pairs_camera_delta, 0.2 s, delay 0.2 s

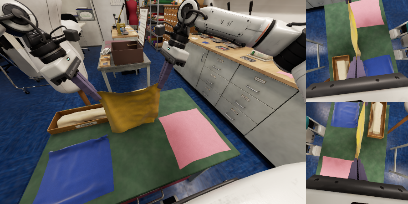R 32 -77 466, -31 76 58, -30 -65 70, 2. L -224 -21 409, 31 63 71, 29 65 -70, 2. Base. Head -17 43. Camera 1298, 0 -73 -68

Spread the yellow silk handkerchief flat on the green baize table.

R: position x=+12 y=+53 z=-2 rotation rx=-0.2 ry=+0.0 rz=+0.0 grip=-1 | L: position x=+12 y=+53 z=-2 rotation rx=-0.1 ry=+0.0 rz=+0.0 grip=-1 | base forward=+0 left=+0 turn_left=+0.0
